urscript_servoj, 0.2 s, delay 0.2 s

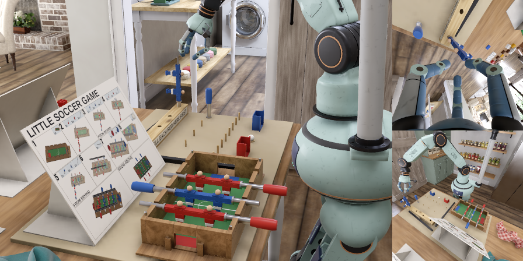R joints 42 34 89 31 39 -62, 520 -365 257, 41 0 -91, 91 -1 41, 34, tips 0 -25 146, 22 13 147, -22 12 147. Torso joints 315. Base. Camera 35 1245 661, 25 -89 -39, -96 -27 -2
servoj([0.7263, 0.5884, 1.5470, 0.5372, 0.6889, -1.0837])
rq_move(193)
set_thumb([0.000, -0.025, 0.146])
set_index([0.022, 0.013, 0.147])
set_middle([-0.022, 0.012, 0.147])
set_torso([0.315])
set_base([0.000, 0.000, 0.0000])

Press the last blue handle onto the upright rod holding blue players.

servoj([0.7277, 0.5841, 1.5497, 0.5413, 0.6889, -1.0874])
set_thumb([0.000, -0.024, 0.146])
set_index([0.023, 0.013, 0.147])
set_middle([-0.022, 0.013, 0.147])
set_base([-0.004, 0.000, 0.0000])
